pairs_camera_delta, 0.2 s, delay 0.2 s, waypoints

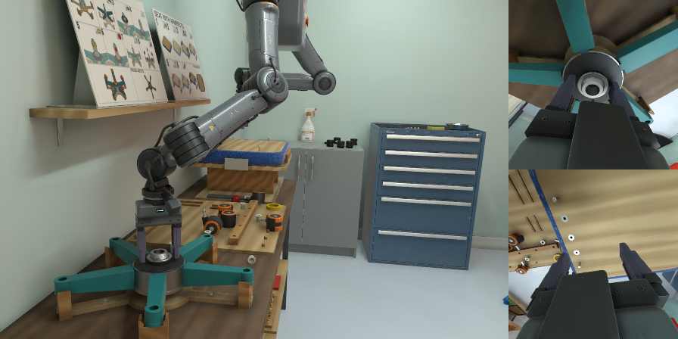R -48 -194 1833, -3 98 19, 15 -19 97, 94. L -215 190 949, -2 98 18, 93 -5 37, 65. Base. Camera 474, 3 -98 -19

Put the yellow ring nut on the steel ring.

R: position x=+0 y=+0 z=+0 | L: position x=+1 y=-29 z=+1 rotation rx=+0.7 ry=+0.0 rz=+0.1 grip=+8 | base forward=+0 left=+0 turn_left=+0.0
